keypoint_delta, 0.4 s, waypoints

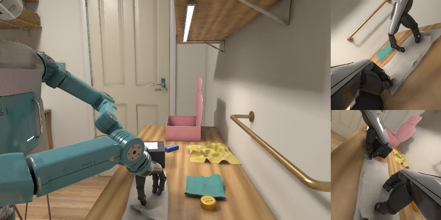R -46 362 534, 1 100 2, 55 -2 83, 44, tips 15 17 125, 21 76 125, 4 77 125. L -94 363 685, 14 99 -2, -98 14 17, 0, tips 15 -50 121, 22 -47 123, 7 -50 124. Base. Camera 378, 0 19 98, 100 0 0

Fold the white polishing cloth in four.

R500502499497500497502500505t501499500i500501500 L506487497488500502496501499t500507501i499494500m497494500 B500500500
